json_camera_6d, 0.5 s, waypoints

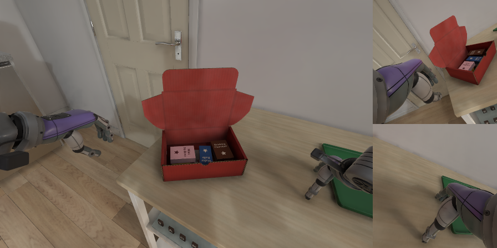R 375 169 476, -10 72 68, 70 -43 56, 96, tips 15 -11 123, 21 103 125, 4 105 126, -13 106 122. L -211 52 406, 19 61 77, -39 77 -51, 26, tips 15 -26 125, 21 -67 125, 4 -67 125, -12 -68 121. Base. Camera 1197, 0 -80 -60
{"right": {"position": [0.375, 0.169, 0.476], "rotation": [-0.704, -0.537, 0.464, 0.703, -0.435, 0.563], "gripper": 0.096, "thumb": [0.015, -0.011, 0.123], "index": [0.021, 0.103, 0.125], "middle": [0.004, 0.105, 0.126], "ring": [-0.013, 0.106, 0.122]}, "left": {"position": [-0.211, 0.052, 0.406], "rotation": [0.904, 0.202, -0.378, -0.386, 0.766, -0.514], "gripper": 0.026, "thumb": [0.015, -0.026, 0.125], "index": [0.021, -0.067, 0.125], "middle": [0.004, -0.067, 0.125], "ring": [-0.012, -0.068, 0.121]}, "base": [0.000, 0.000, 0.000]}

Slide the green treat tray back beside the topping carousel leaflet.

{"right": {"position": [0.422, 0.169, 0.476], "rotation": [-0.618, -0.584, 0.527, 0.782, -0.383, 0.492], "gripper": 0.096, "thumb": [0.015, -0.011, 0.123], "index": [0.021, 0.105, 0.125], "middle": [0.004, 0.105, 0.125], "ring": [-0.014, 0.106, 0.122]}, "left": {"position": [-0.211, 0.052, 0.407], "rotation": [0.904, 0.202, -0.378, -0.386, 0.766, -0.514], "gripper": 0.026, "thumb": [0.016, -0.025, 0.124], "index": [0.021, -0.067, 0.125], "middle": [0.004, -0.067, 0.125], "ring": [-0.012, -0.068, 0.121]}, "base": [0.000, 0.000, 0.000]}
